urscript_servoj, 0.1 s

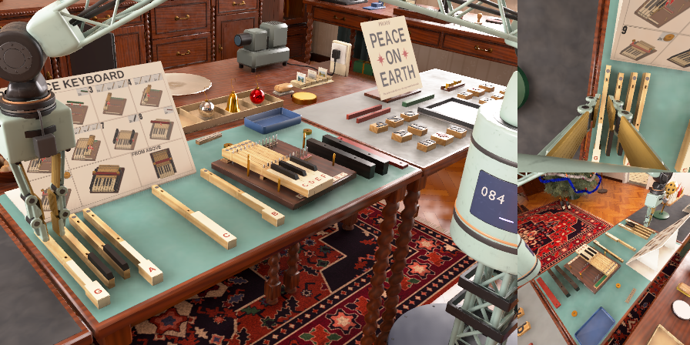R joints 28 70 48 0 63 61, 966 -505 63, 0 0 -100, -100 0 0, 19. Torso joints 166. Base. Camera 1239 386 624, -60 -66 -45, -75 66 3
servoj([0.4952, 1.2169, 0.8315, 0.0006, 1.0917, 1.0715])
rq_move(228)
set_torso([0.166])
set_base([0.000, 0.000, 0.0000])

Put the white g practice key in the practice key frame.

servoj([0.4956, 1.2289, 0.8279, 0.0010, 1.0834, 1.0710])
set_base([0.000, 0.000, 0.0001])
